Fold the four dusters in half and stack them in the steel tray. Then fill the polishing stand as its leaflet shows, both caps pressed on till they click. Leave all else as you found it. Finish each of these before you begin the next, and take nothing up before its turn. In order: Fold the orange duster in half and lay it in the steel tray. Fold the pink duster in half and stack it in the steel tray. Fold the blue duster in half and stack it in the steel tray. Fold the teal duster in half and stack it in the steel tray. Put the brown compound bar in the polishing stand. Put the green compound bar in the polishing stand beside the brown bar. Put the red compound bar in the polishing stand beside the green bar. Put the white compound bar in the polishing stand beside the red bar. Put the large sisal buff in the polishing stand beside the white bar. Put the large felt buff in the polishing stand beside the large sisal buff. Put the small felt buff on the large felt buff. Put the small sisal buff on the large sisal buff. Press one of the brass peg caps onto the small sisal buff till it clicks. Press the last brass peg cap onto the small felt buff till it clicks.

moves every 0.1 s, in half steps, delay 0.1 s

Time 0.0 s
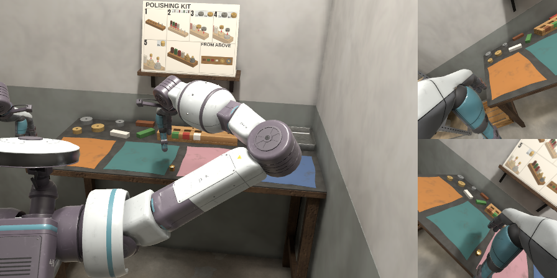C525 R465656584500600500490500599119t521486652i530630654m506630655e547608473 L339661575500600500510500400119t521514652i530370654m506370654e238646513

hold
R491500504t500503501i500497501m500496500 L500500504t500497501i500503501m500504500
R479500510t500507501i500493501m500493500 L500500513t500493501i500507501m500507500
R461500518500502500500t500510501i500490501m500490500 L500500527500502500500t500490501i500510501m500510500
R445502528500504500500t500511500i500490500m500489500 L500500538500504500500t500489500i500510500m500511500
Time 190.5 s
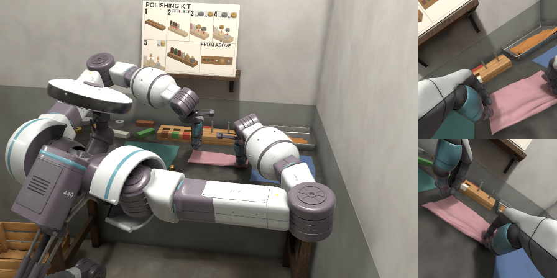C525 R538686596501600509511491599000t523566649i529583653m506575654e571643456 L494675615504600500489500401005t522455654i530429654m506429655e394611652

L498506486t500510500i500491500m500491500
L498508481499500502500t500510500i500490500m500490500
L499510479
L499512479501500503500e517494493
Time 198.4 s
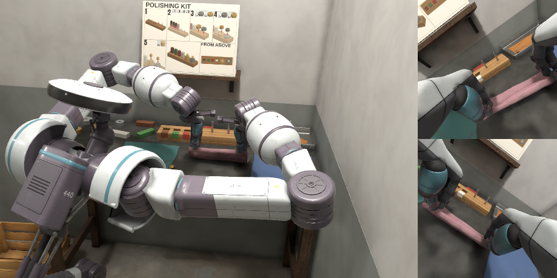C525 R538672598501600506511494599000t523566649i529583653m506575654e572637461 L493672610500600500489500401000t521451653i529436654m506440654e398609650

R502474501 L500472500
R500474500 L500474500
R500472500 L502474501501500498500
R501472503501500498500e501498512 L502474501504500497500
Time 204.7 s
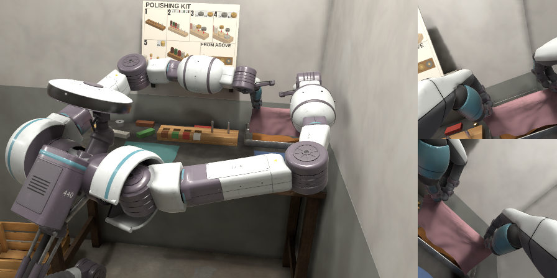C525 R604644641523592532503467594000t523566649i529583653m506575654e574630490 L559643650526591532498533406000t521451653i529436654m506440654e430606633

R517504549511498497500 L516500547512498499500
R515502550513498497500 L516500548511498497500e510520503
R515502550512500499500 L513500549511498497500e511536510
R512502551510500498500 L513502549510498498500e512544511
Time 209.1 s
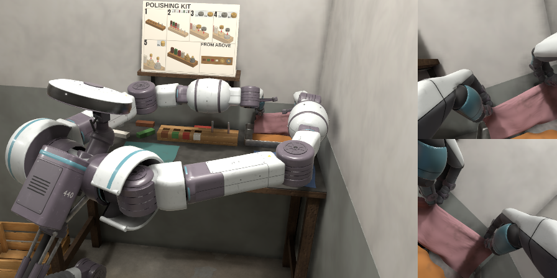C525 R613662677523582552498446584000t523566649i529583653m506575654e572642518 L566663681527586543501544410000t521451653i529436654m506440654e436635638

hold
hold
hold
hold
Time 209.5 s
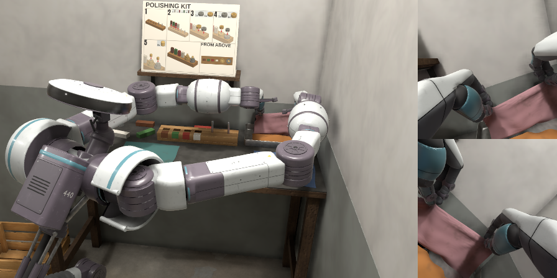C525 R613662677523582552498446584000t523566649i529583653m506575654e572642518 L566664681527586543501544410000t521451653i529436654m506440654e436635638

hold
hold
hold
hold
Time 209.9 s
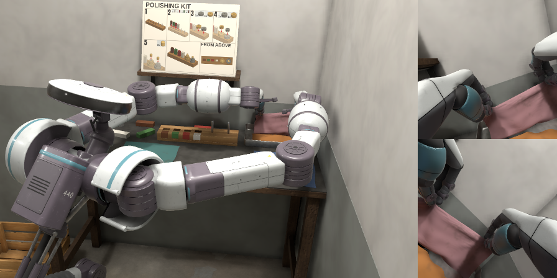C525 R613662677523582552498446584000t523566649i529583653m506575654e572642518 L566664681527586543501544410000t521451653i529436654m506440654e436635638

hold
hold
hold
hold
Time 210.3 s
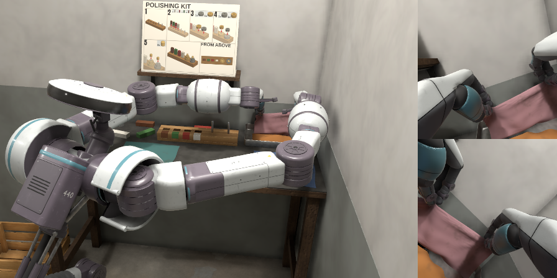C525 R613662677523582552498446584000t523566649i529583653m506575654e572642518 L566664681527586543501544410000t521451653i529436654m506440654e436635638

hold
R500502496 L500500496
R497504492 L499502493
R498504486498500499500 L499504488499500502500
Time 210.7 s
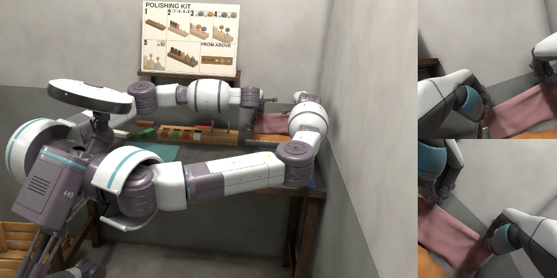C525 R612663676523582552498447584000t523566649i529583653m506575654e572642517 L566664681527586543501544410000t521451653i529436654m506440654e436635638

R498506481497500501500 L499506484
R498508479 L499508479
R498512477497502501500 L498510479
R497512476 L497510480
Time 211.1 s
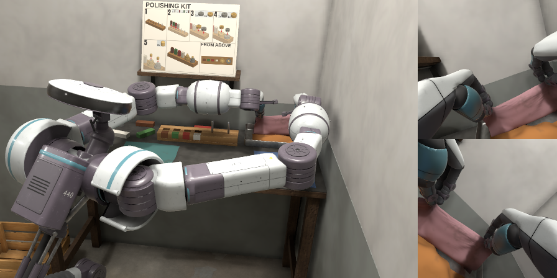C525 R612664672523583551498448585000t523566649i529583653m506575654e573642514 L566665677526587543501544410000t521451653i529436654m506440654e436635638

R496512478496500500500 L498510481
R498514477495500502500 L498512481497500501500
R498516479495500502500 L498514481
R498516477 L498514481e497502501
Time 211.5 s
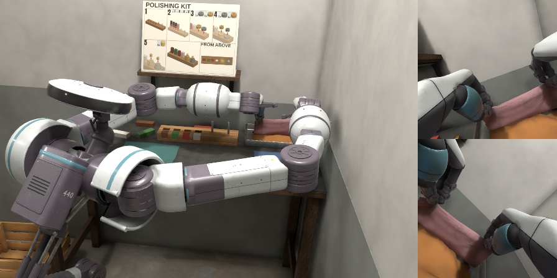C525 R611667667523584549499450587000t523566649i529583653m506575654e574641509 L566668673526587542501543410000t521451653i529436654m506440654e436637639

R498516479496502500500 L498514481e496496500
R498516479495502502500 L498514483497502501500e499502502
R497516480493500501500 L499516484e499508502
R499518479491502500500 L498518486495500502500
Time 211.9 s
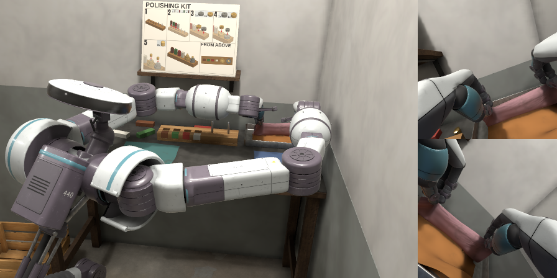C525 R611671662523586546500453588000t523566649i529583653m506575654e574641505 L565671669526587541500542409000t521451653i529436654m506440654e436637639

R498518481493502501500 L498518486493500501500
R497516480493502501500 L497518485
R496518482490502502500 L497518485496502500500
R498518483490502502500e501504494 L498518486493502501500
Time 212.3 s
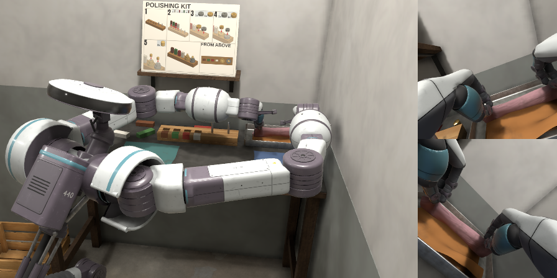C525 R610675658524588540502458591000t523566649i529583653m506575654e575641502 L565675665526589538500539408000t521451653i529436654m506440654e436640639

R499520484490502502500 L499518488493502501500
R498520486491502500500 L501516489495502502500
R499516488493500501500 L500514491496502500500
R498512490495500502500 L498512495496500500500
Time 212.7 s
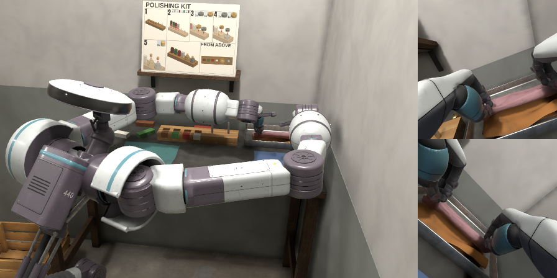C525 R610679654524591534503464593000t523566649i529583653m506575654e575641500 L565678663526591533498535406000t521451653i529436654m506440654e436642640

R501508494 L499508497
R499504497497500501500 L499504497
hold
L500500500
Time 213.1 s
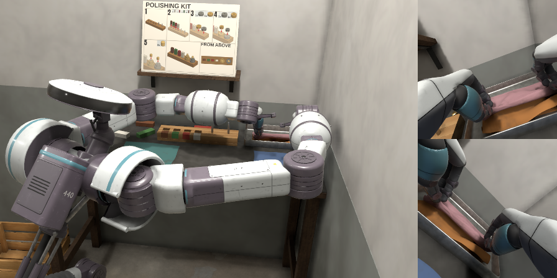C525 R610681653523592532503467594000t523566649i529583653m506575654e575641500 L564680662526591532498533406000t521451653i529436654m506440654e435643640

hold
Rt501508497
R500498500t500497500i500496499m500499499 L498496499t502489496i500504497m500498499
R498496499t499478504i500501501m500507500 L498494499t501507499i500488500m500485500
R499496497t499471504i500504501m500512501 Lt500519501i500482500m500475501
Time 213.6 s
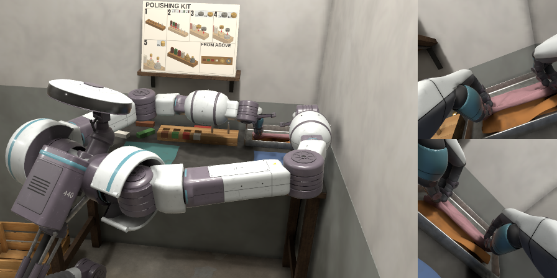C525 R609680653523592532503467594000t523565649i529582653m506574653e575641500 L564679662526591532498533406000t521450652i530435654m506438654e435643640

Rt499468504 Lt500523501i500478500
Lt500516501i500485501m500486501
Li500493500
Rm500501500 Lt500501500
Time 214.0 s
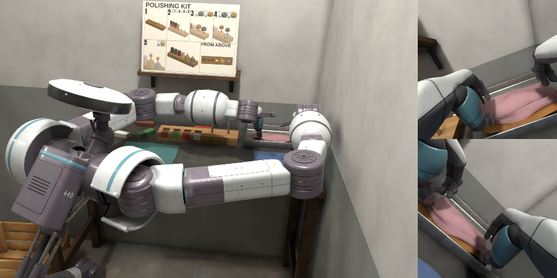C525 R609680653523592532503467594034t522532653i529586654m506586654e575641500 L564679662526591532498533406036t521471653i530413655m506414655e435643640

hold
hold
Rt500499500
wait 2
R499494502 L501496498498502499500e497490501
R499488502498502499500 L501490498496502500500
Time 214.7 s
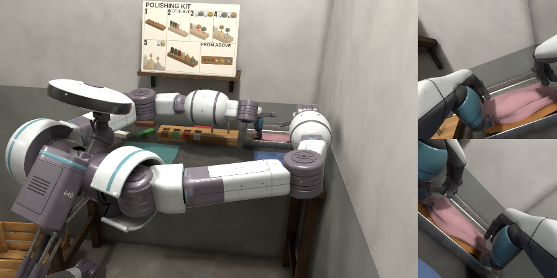C525 R609680653523592532503467594037t522529653i529586654m506587654e575641500 L564679662526591532498533406038t521471653i530413654m506413655e435643640

R499478502496502498500 L499480497496502500500
R500474500496502500500 L499476497496502500500
R502468501493502501500 L500472496493502501500
R501466503490502502500 L500468496490502502500
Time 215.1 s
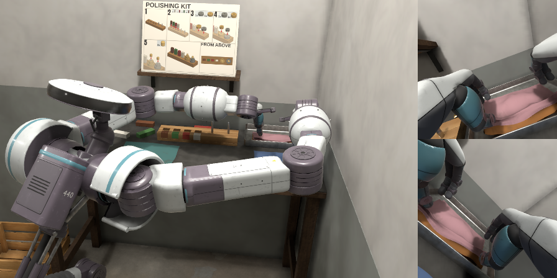C525 R610675653523593529505469595037t522529653i529587654m506587654e574638501 L564675661526592528496530405038t521471653i530413654m506413655e435640640

R499462502487502500500 L499466493487504500500
R498464499484504501500 L498464495484504501500
R498464499481504502500e491476531 L498466495483504502500e496480498
R499466497481504502500 L498466490483504502500
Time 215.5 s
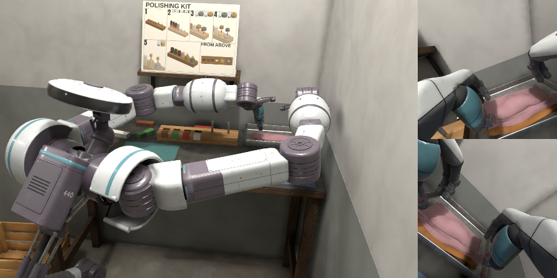C525 R609667652523596519507479598037t522529654i529587654m506587655e573633506 L564668659526595517494520402038t521471653i530413654m506413655e434638640

R500466496481504502500 L499466488481504502500
R498466495483504502500 L499468488481506502500
R499470493484504501500 L499468488484504501500
R499474493486502502500 L498472490487504500500
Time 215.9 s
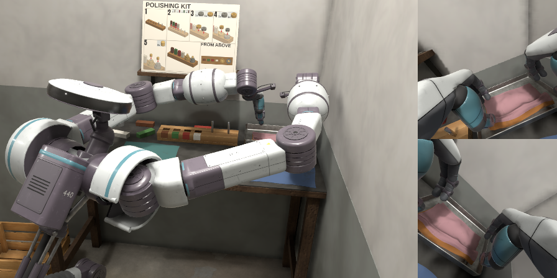C525 R609661651521598505510492599037t522529654i529587654m506587655e571627513 L564661656525597504490506401038t521471653i530413654m506413655e434635640

R498482495488502501500 L500480491490502502500
R500488496493502501500 L500486496495502502500
L500494496497502501500
hold
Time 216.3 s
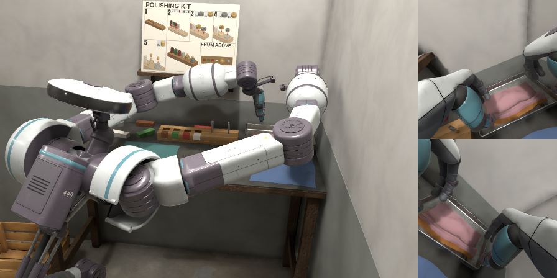C525 R609657649521598498511499599037t522529654i529587654m506587655e569623517 L563657654524597497488500401038t521471653i530413654m506413655e435633639

R497500501498500499500 L500500500
hold
hold
R500502491t500498500i500502501m500502500 L499500493t500502500i500498500m500498499
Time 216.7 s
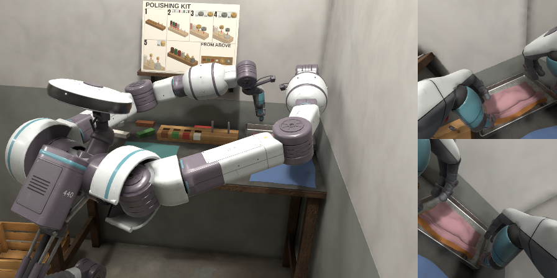C525 R609657649521598497511500599037t522529654i529587654m506587655e569623517 L563657654524597497488500401038t521471653i530413654m506413655e435633639

R500502482t500497500i500503501m500503500 L499502484t500503500i500497500m500497499
R499502472502502501500 L499504472m500497500
R498504465 L498504465e503498499
R498508456 L497506458e501492498
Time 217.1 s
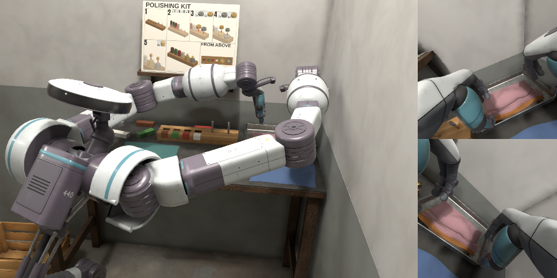C525 R609657645521598498512500599042t521527653i529589655m506590655e570623513 L563657650524597497488500401043t521473653i530410654m506410654e435634639

R498510452 L496510455501502503500e504498497
R496510451502502501500 L497512453e504504497
R496514451 L497516453e506504496
R498516452 L498514456502500501500e502490496
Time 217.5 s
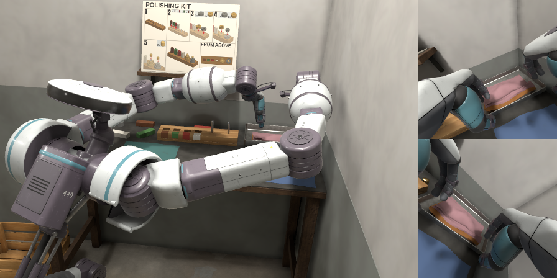C525 R608660635521598499513499599043t521526653i529589655m506590655e572625502 L562659640524597497487500401043t521474653i530410654m506410654e435633639

R497518453500502500500 L496516455e500478496
R497520453 L496518455e500480496
R496516455 L497516458499502502500e501476494
R498520456 L499520459501502503500e503470490
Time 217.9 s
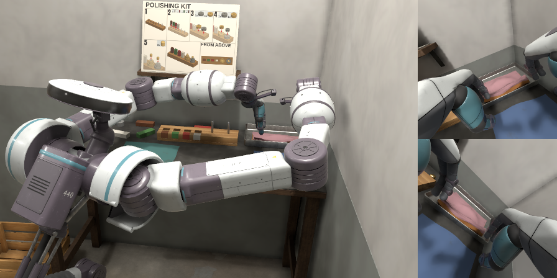C525 R607663625521598499514498599043t521526653i529589655m506590655e573628491 L561663631523597498487501401043t521474653i530410654m506410654e435630638

R499520459502502501500 L498520461e504466488
R497524458 L499524459502502501500e501468489
R497528458 L498526461e507484490
R499532459 L498530461e510504494
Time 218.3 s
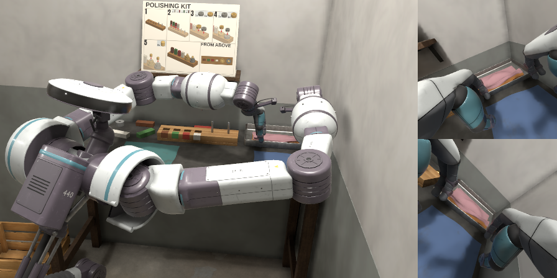C525 R606668615521598500515497599043t521526653i529589655m506590655e574631480 L561668622523597500485503401043t521474653i530410654m506410654e436624636

R499534459 L499534463501500503500e513510493
R497536462500502500500 L499536466
R498536465 L499534466
R499536468 L498536470502500501500
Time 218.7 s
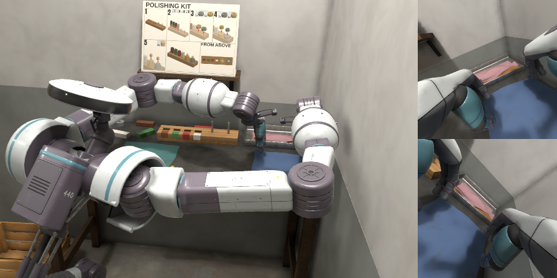C525 R606675607521598500516497599043t521526653i529589655m506590655e573636471 L560675614522598500486503401043t521474653i530410654m506410654e438625634

R499538472 L498538474
R498538479 L498538479
R499536484502500501500 L498536481
R499528488 L499528488
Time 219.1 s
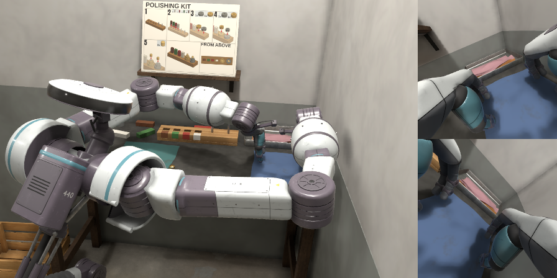C525 R605683601521598500516497599043t521526653i529589655m506590655e573639464 L560683609521598501485504401043t521474653i530410654m506410654e441629633

R499518493 L499518493
R499508497 L500510496e502514501
Le502512501
hold
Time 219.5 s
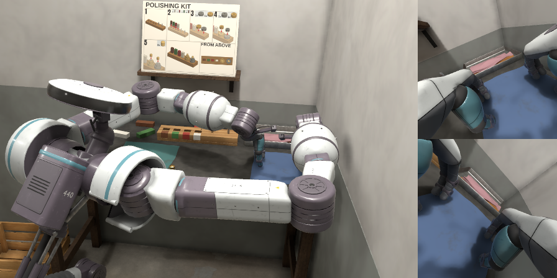C525 R605687600521598500516496599043t521526653i529589655m506590655e572641462 L560687607521598501485504401043t521474653i530410654m506410654e442633633

hold
hold
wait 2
R500506500 L500504500503500499500
R500514500 L500514500504500500500
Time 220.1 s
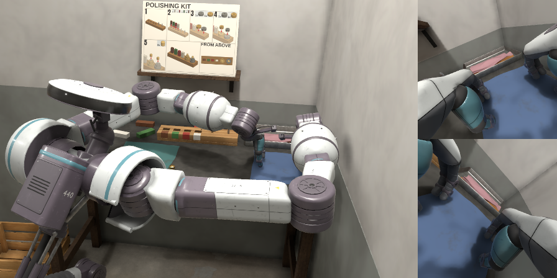C525 R605687600521598500516496599043t521526653i529589655m506590655e572641462 L560687607521598501485504401043t521474653i530410654m506410654e442633633

R503518499 L500516500504500500500
R503514499 L502512501
R502508501 L502508501
hold
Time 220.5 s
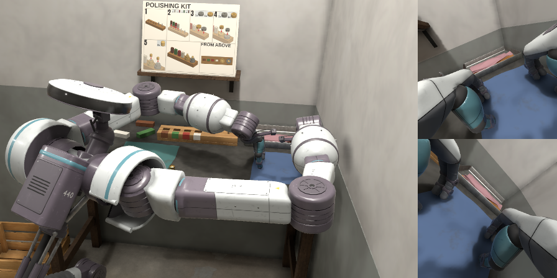C525 R605689600521598500516496599043t521527653i529589655m506590655e572641462 L560689607522598503485507401044t521474653i530410654m506410654e442634633

hold
R502508501
hold
Rt501499500
R503508499500500500500
Lt501501501
Rt501499500
Ri501501499
L502508501
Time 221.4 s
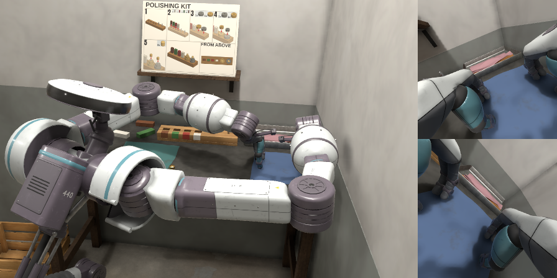C525 R605689600521598500516497599043t521526653i530590655m506590655e572641462 L560689607522598503485506401043t521474654i530410654m506410654e442634633

hold
hold
R502508501499500502500 L502508501500500500500
R504508502496502500500t502499500 L502508501497500501500
R504508502496502500500 L502508501497500501500
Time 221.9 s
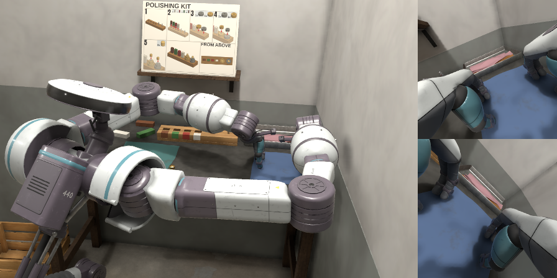C525 R605690600521598499516498599043t521526653i530590654m506590655e572641463 L560689607522598502485506401043t521473654i530410654m506410654e442634633

R502508501i499500501 Lt501502500
Rt499500500i499500501
hold
Lt500502500m500501500
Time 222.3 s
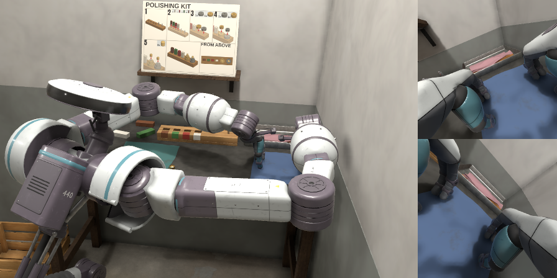C525 R605689600521598498516498599043t522526653i530589655m506590655e572641463 L560689607521598501485505401043t522474653i530410654m506410654e442635634

R503508499497500501500
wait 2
Ri500501500
R503510499500500500500 L503508499
L503508499497500501500
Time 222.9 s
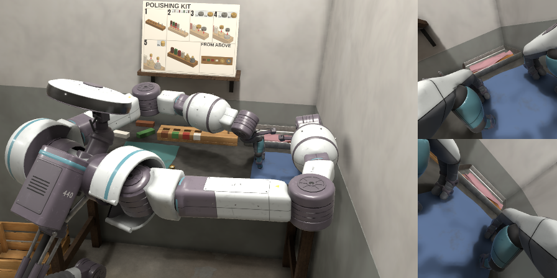C525 R605689600520598498516499599044t521526653i530590655m506590655e572641463 L560689607521598501485505401044t521474653i530410654m506410654e442635634

R503508499
hold
Ri500501501
hold
Lm499500501
R504510500
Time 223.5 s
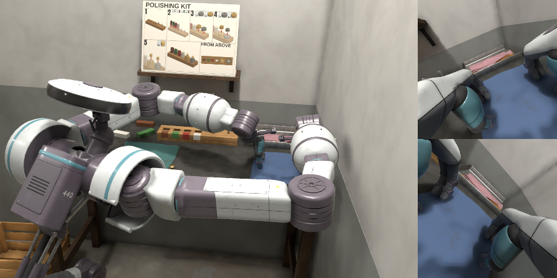C525 R605689600520598499516498599043t521526653i530589655m506590655e572641463 L560689607521598501485504401044t521474653i530410654m506410654e442635634

hold
R503510499i500502500 L502508501500500500500
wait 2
R503510499500500500500
hold
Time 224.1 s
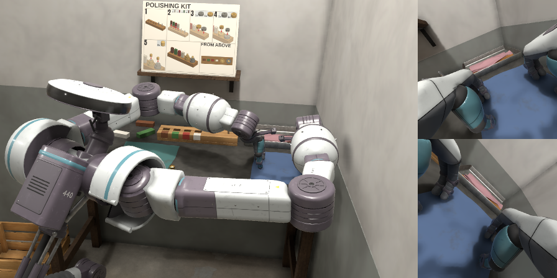C525 R605690600520598499516498599044t521526653i530590655m506590655e572641463 L560689607521598501485505401044t521475653i530410654m505410655e442635634

Ri500502500
R504508502 Lt500500499m501500500
Lt500499500
hold
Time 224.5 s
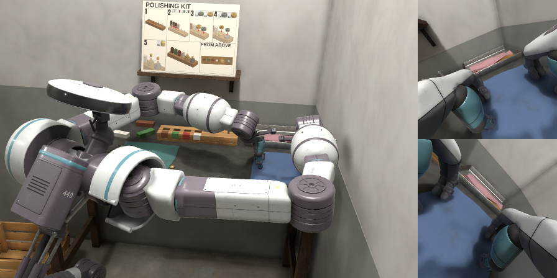C525 R605690600520598499516497599044t521526653i530590655m506590655e572641463 L560689607521598501485505401044t521475653i530410654m505410655e442635634

Rt500500501 L501508498
Lt500493499i500504500m500503500
Ri500501500 Lt500489498i500507499m500505499
Ri500499500 Lt500489498
R503510499501500498500t500503500i500498500m500498500 L503508499t500492499i500505499m500506499
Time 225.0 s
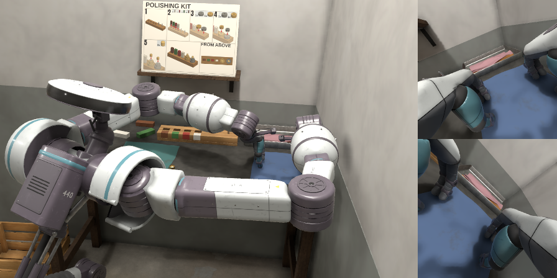C525 R605689600520598499516498599044t521526654i530591655m506590655e572641463 L560689607521598501485505401034t522467652i530415654m506411654e442635634

Rt500506500i500495500m500495500 Lt501489498i500507499m500508499
R502502501500500500500i500495500m500495500 L502502501500500500500t501487497i500509498m500509498
Rt500507499i500495500m500495500 Lt501488497i500509498m500509498
Rt500507499i500495500m500495500 Lt501492498i500507499m500507499
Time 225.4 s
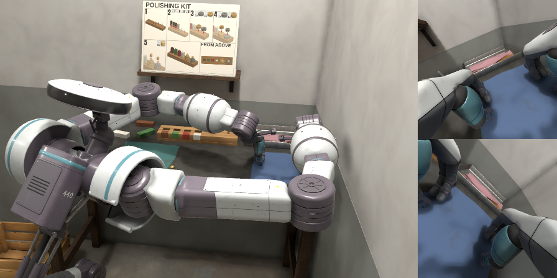C525 R605689600521598498516498599035t521530654i530586655m506585655e572641463 L560689607521598502485505401012t523454649i530424652m506419653e442635634

Ri500495500m500495500 Lt500495499i500505500m500505500
Rt500504500i500494500m500495500 Lt500496499i500504500m500504500
Rt500503500i500494500m500495500 Lt500496499i500504499m500504499
Rt500503500i500494500m500495500 Lt500495499i500504499m500504499
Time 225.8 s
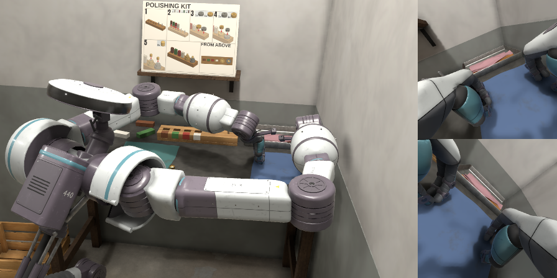C525 R605689600521598499516498599024t522536653i530582655m506579655e572641463 L560689608521598502485505401000t523448648i530430652m506425652e442635634

Rt500504500i500493499m500495500 Li500504499m500504500
Ri500492499m500495500 Lt498512505i500494503m499497503
Rt500504500i500493499m500495500 Lt498509505i500496503m499499503
Rt500504500i500494500m500495500 Lt499507504i500498502m500501502
